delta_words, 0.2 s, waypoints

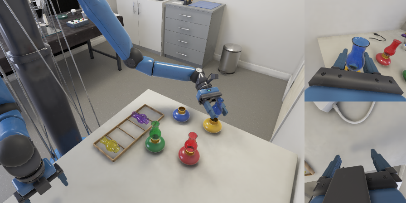R -324 601 274, 0 100 0, -65 0 -76, 94. L 278 550 583, 28 26 -93, -96 0 -29, 47. Base. Camera 654, 0 64 77, 100 0 0

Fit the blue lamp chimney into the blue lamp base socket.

R right 0 L up 8 tipaway 0 close 10 B500499500
